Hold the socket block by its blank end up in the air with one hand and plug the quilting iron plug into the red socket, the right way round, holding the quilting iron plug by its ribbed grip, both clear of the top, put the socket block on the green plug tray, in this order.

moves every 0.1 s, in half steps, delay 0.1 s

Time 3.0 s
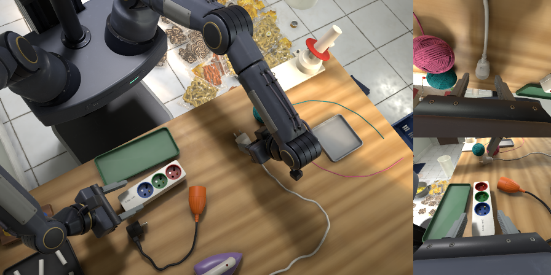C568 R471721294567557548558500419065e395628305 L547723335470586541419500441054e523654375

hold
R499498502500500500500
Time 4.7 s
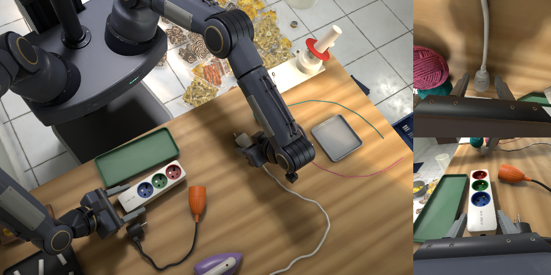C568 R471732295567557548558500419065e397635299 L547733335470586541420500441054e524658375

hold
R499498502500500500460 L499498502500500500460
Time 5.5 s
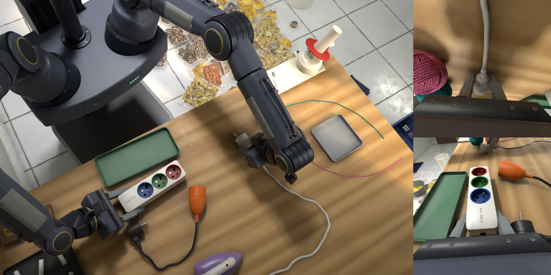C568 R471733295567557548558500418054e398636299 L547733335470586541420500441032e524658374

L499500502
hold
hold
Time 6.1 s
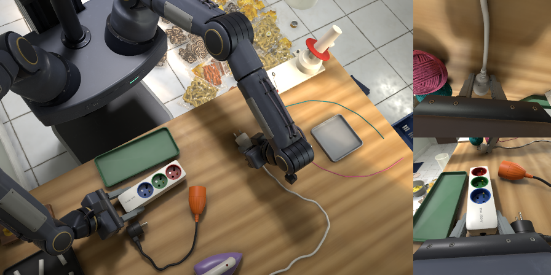C568 R471732295567557548558500418054e398636299 L547733335470586541420500440032e524658374

R499452504 L498444501498500501500
R502434507501498498500 L493416502493506504500
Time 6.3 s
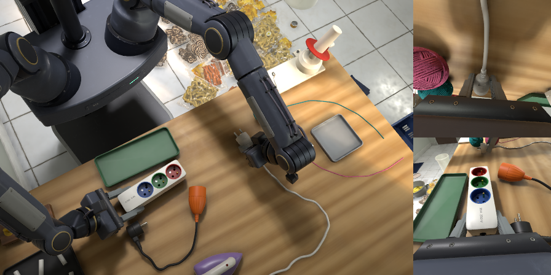C568 R471728295567558547558500418054e397632301 L547728335470586540420499440032e524655375

R506424510503496497500 L489402501486514506500
R515424523506488493500 L484398500481522509500
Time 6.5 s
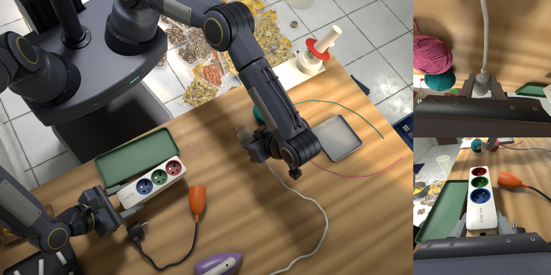C568 R471720295566557549559501419054e396628304 L546717335470588537417495445032e523649378

R523432537509482490500 L481404501478524513500
R531446546511476489500 L482408499476524512500
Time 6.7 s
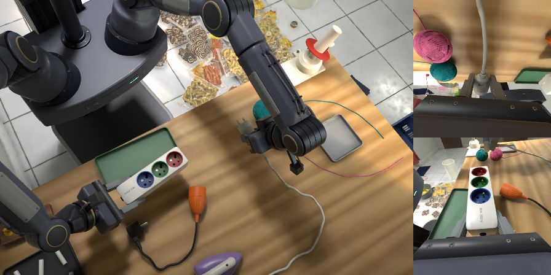C568 R475711300564552557566501425054e396626306 L543704335469590531412485456032e521642382

R533452553514472487500 L482404497476526512500
R533458553514472485500 L480408499478526513500
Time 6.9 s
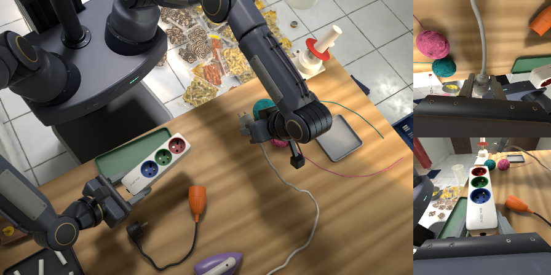C568 R478707306559545567574502433054e398627306 L541694334468591526409477467032e520637386

R532462550512474485500 L480410499476524512500
R524468540509480490500 L479420501476524512500
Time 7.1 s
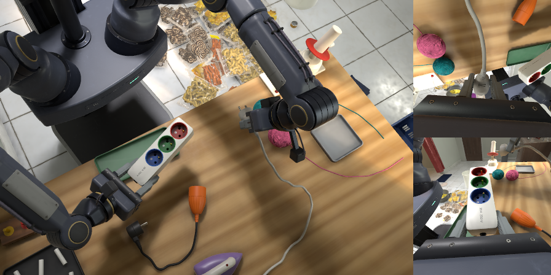C568 R481704310556541572579501439054e401629304 L540687334466591522407472475032e520633389

R516476531508486494500 L477430500476526512500
R508488517505492495500 L473446499476526512500
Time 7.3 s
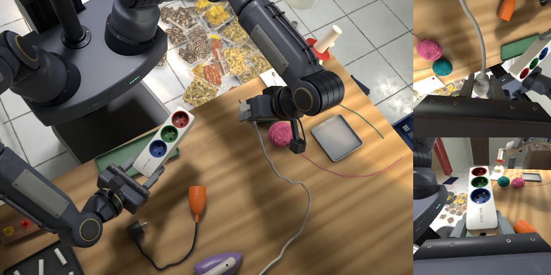C568 R483701313553538576582500443054e403629304 L538679334464592518407466487032e519630391

L469456500476524512500
L467466499478524513500
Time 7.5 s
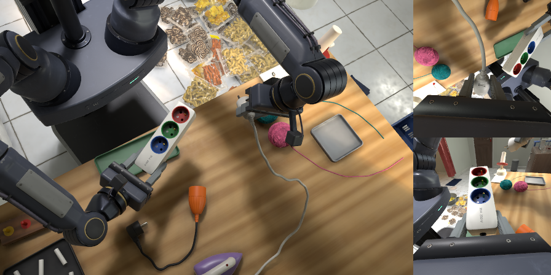C568 R484701314552536578583500444054e403630304 L533673333461591512408460501032e519628394

L467472499476524512500
L465480499475526514500
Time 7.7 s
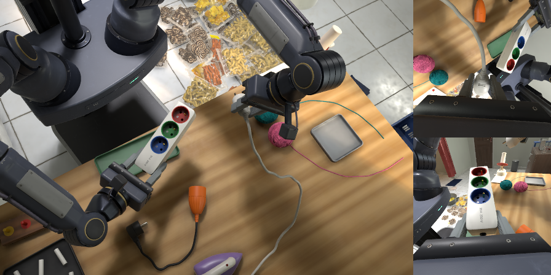C568 R484701314552536577583500444054e403630304 L530671333457590508411456514032e519626397

L465486499476526512500
L465490499476524512500
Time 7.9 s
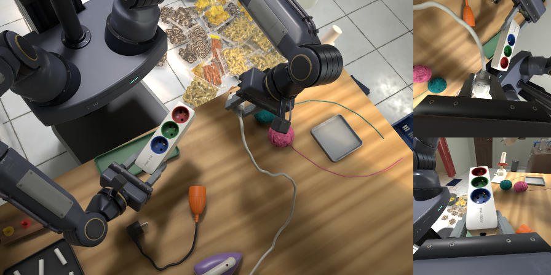C568 R484701314552536577583500444054e403630304 L527670333454589505414455523032e519624400

L463492500476524512500
L461496500476526512500
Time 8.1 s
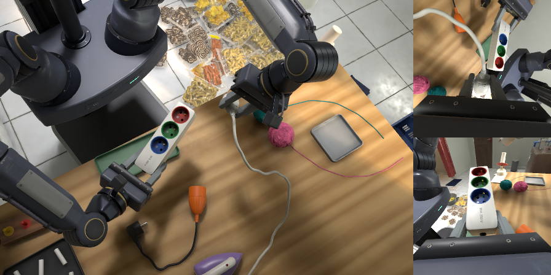C568 R484701314552536577583500444054e403630304 L522669332450587501420453538032e519623403

L463496500476526512500
L463496500475524514500
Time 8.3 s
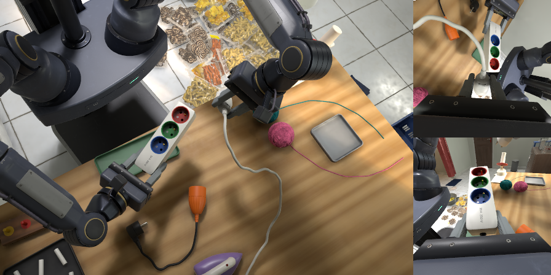C568 R484701314552536577583500444054e403630304 L518669332446584498427454550032e519622405

L460496502474524513500
L462498502476524512500
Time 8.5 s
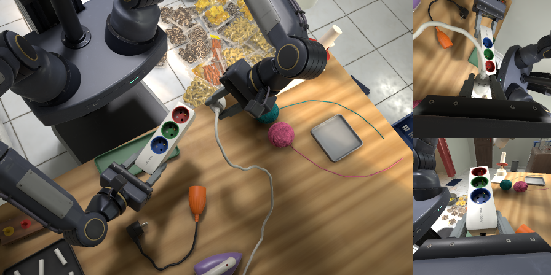C568 R484701314552536577583500444054e403630304 L515669332442582496432455558032e520621408

L463496500476526512500
L463496500476526512500
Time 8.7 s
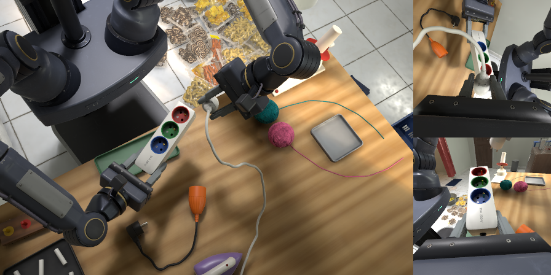C568 R484701314552536577583500444054e403630304 L511669332438578495440458568032e521622409

L460496502476526512500
L460496502476524512500
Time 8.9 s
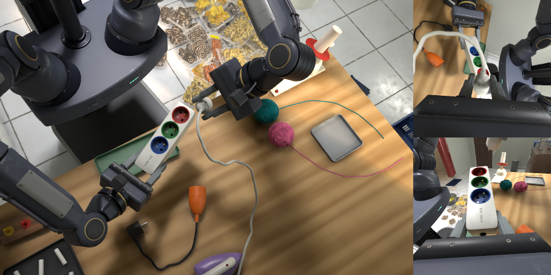C568 R484701314552536577583500444054e403630304 L507668332434575494449462577032e522622411

L462496502476524512500
L464496503476524512500
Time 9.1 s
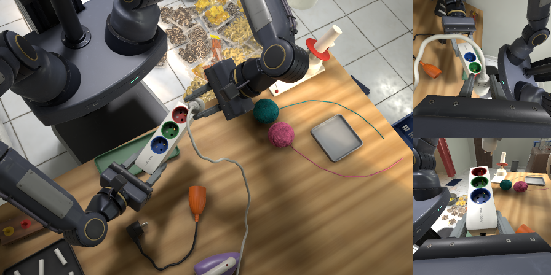C568 R484701314552536577583500444054e403630304 L502668332429570494461469587032e522622412

L462498502476526512500
L464500503476524512500
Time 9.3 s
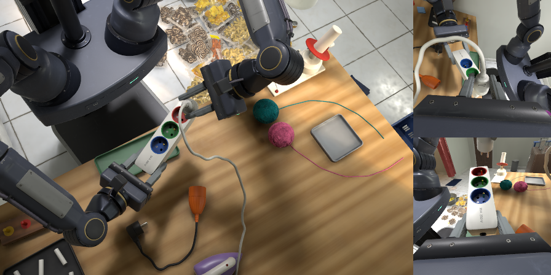C568 R484701314552536577583500444054e403630304 L499668332427568494468474591032e523623412

L467506506478522511500
L481518507486514506500
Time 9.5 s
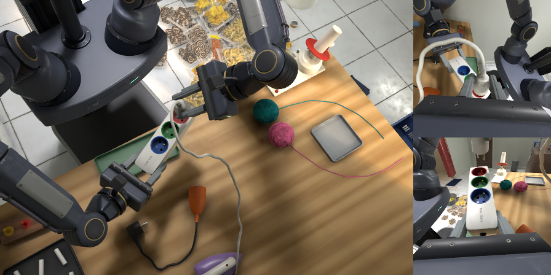C568 R484701314552536577583500444054e403630304 L495669332423563495479481596032e525624412

L494526507493506504500
L498518506498502501500
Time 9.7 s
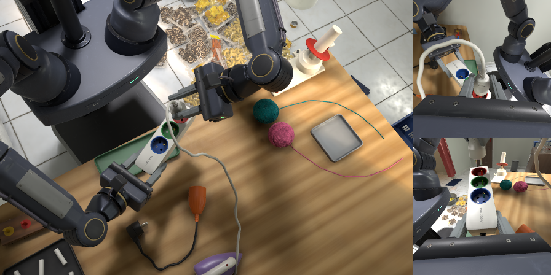C568 R484701314552536577583500444054e403630304 L494672333422563495480483597032e526625412

L499506504
hold
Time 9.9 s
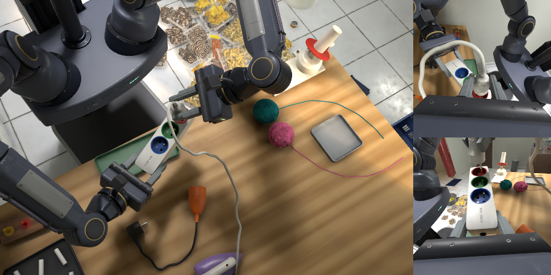C568 R484701314552536577583500444054e403630304 L494673333422563495480483597032e526625412

hold
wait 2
L501508504498500499500
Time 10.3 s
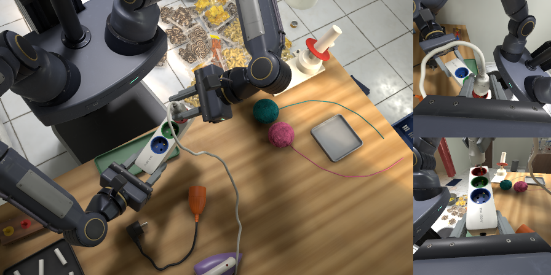C568 R484701314552536577583500444054e403630304 L494673333422563495480483597032e526625412

L502520507498500501500
L502524507498500501500
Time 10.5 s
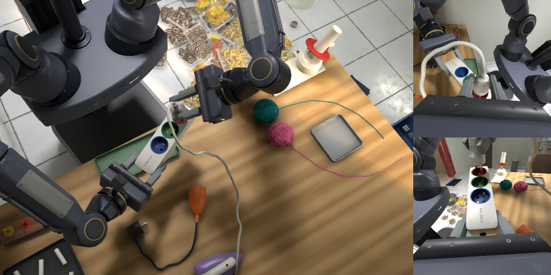C568 R484701314552536577583500444054e403630304 L495675334422562495480484597032e527625413

L502520507
L500514506
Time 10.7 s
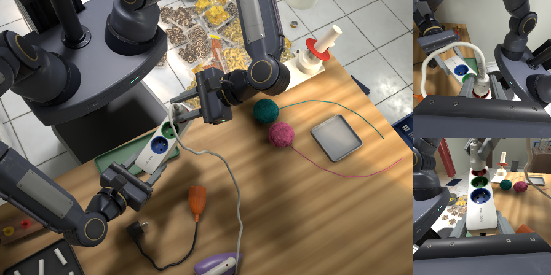C568 R484701314552536577583500444054e403630304 L495677334422562494481484597032e527626413

L501510504
L501510502
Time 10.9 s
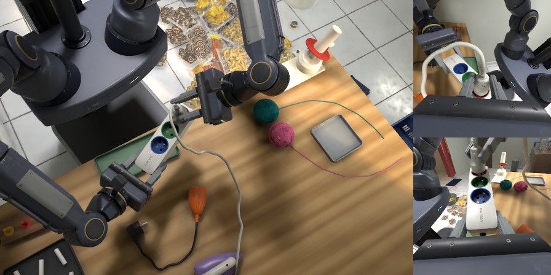C568 R484701314552536577583500444054e403630304 L495679334422562495481484597032e527626413

L501508502
hold
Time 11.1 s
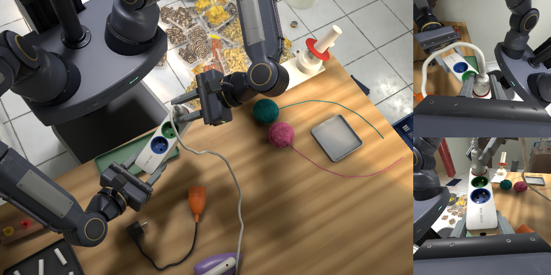C568 R484701314552537577583500444054e403630304 L495680334422562495481484597032e528626413

L499500504
hold
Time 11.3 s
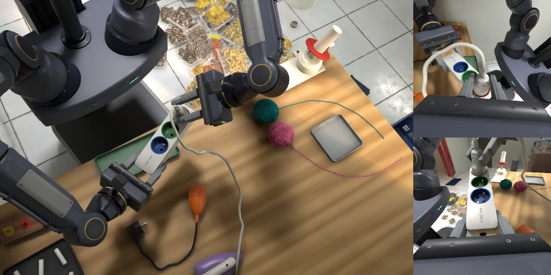C568 R484701314552537577583500444054e403630304 L495680335422562494481484597032e528626413

hold
R502482501510500494500 L503496503495498505500
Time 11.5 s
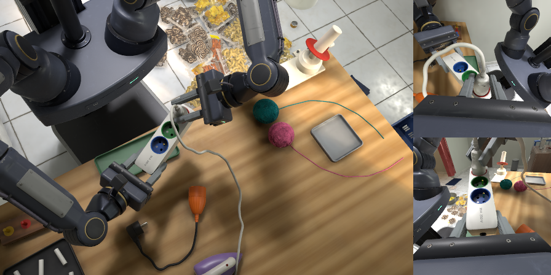C568 R484701314552537577583500444054e403630304 L495680335422562494480484597032e528626414

R505466497519498491500 L509492505489496509500
R509448496529498485500 L515492506484496514500
